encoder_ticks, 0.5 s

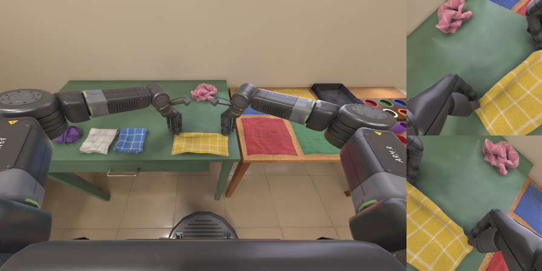R joints 78 31 -91 84 76 -68 50, 497 -101 882, -44 7 -90, 89 16 -42, 0, tips 15 38 125, 20 51 126, 4 51 126, -13 47 122, -28 48 109. L joints 87 32 -105 84 85 -59 48, 500 120 882, -44 -6 -90, -89 17 43, 0, tips 15 -42 125, 20 -54 127, 4 -43 122, -13 -47 122, -28 -49 109. Torso joints 333. Base. Head 0 52. Camera 76 0 1417, 60 0 -80, 0 -100 0
2939,2403,1008,3009,2912,1278,2612,0,15,38,125,20,51,126,4,51,126,-13,47,122,-28,48,109,3040,2415,853,3006,3014,1372,2589,0,15,-42,125,20,-54,127,4,-43,122,-13,-47,122,-28,-49,109,333,0,0,2048,2048,2639

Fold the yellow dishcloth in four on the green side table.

2940,2394,1011,2988,2916,1277,2599,0,16,45,122,21,53,125,4,56,125,-13,59,123,-29,59,110,3039,2409,857,2989,3019,1370,2576,0,16,-45,121,21,-52,124,4,-54,124,-13,-56,122,-29,-59,110,333,0,0,2048,2047,2639
